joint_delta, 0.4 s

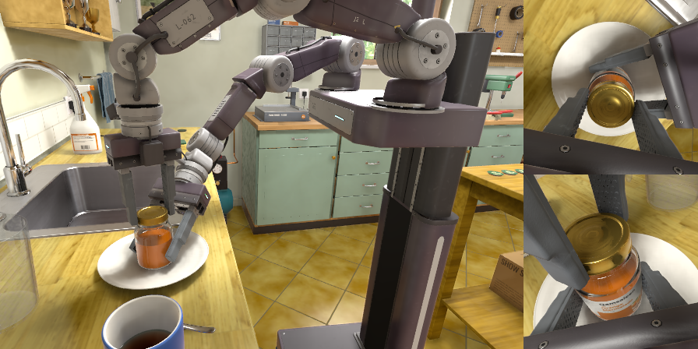R joints -32 94 42 105 27 53, 561 263 32, 35 75 -56, 90 -43 0, 66. L joints 8 66 57 0 57 112, 559 260 108, -1 0 -100, -87 -50 1, 56. Torso joints 840. Camera 436 792 367, -13 -93 -34, -99 13 2

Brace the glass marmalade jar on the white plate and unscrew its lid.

R501501501507504494490 L500492507498499807490
